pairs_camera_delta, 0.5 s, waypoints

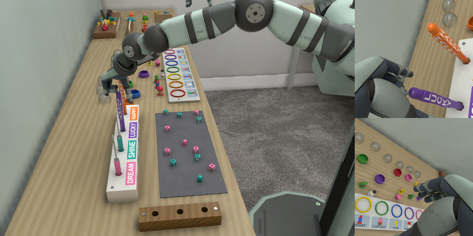R 85 -436 1167, 1 84 54, -89 -24 39, 81, tips 13 -10 103, 18 89 104, 3 90 105, -11 90 102. L -177 -64 904, 1 84 54, 85 27 -44, 53, tips 14 5 105, 12 -86 105, 6 -36 62, -9 -34 55. Base. Camera 600, -1 -84 -54

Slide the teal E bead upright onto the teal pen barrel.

R: rotation rx=+0.1 ry=+0.0 rz=+0.0 | L: position x=+1 y=-7 z=-4 grip=-1 thumb thumb_x=-2 thumb_y=-3 thumb_z=+0 index index_x=+0 index_y=+2 index_z=+0 middle middle_x=+0 middle_y=+0 middle_z=+0 ring ring_x=+0 ring_y=+0 ring_z=+0 | base forward=+0 left=+0 turn_left=+0.0
